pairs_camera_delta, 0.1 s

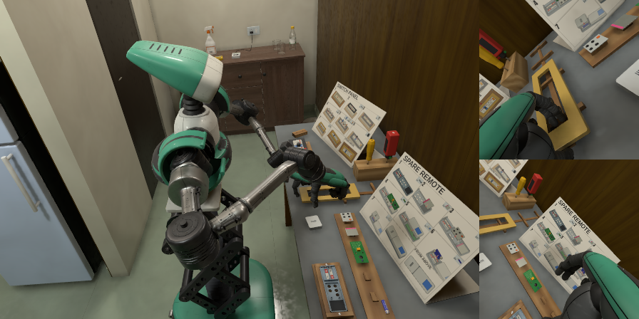R 260 116 989, 11 82 56, 91 -31 28, 66, tips 16 6 125, 23 87 126, 6 87 126, -10 40 66, -21 39 60. L 281 149 1450, 13 80 59, -99 12 6, 41, tips 14 -19 124, 24 -75 126, 7 -75 125, -10 -40 66, -21 -40 59. Base. Camera 993, -10 -82 -56

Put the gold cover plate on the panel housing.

R: position x=+0 y=+0 z=+0 grip=+1 thumb thumb_x=+0 thumb_y=+0 thumb_z=+0 index index_x=+0 index_y=+0 index_z=+0 middle middle_x=+0 middle_y=+0 middle_z=+0 ring ring_x=+0 ring_y=+0 ring_z=+0 little little_x=+0 little_y=+0 little_z=+0 | L: position x=-1 y=-7 z=-5 grip=+1 thumb thumb_x=+0 thumb_y=+0 thumb_z=+0 index index_x=+0 index_y=+0 index_z=+0 middle middle_x=+0 middle_y=+0 middle_z=+0 ring ring_x=+0 ring_y=+0 ring_z=+0 little little_x=+0 little_y=+0 little_z=+0 | base forward=+0 left=+0 turn_left=+0.0
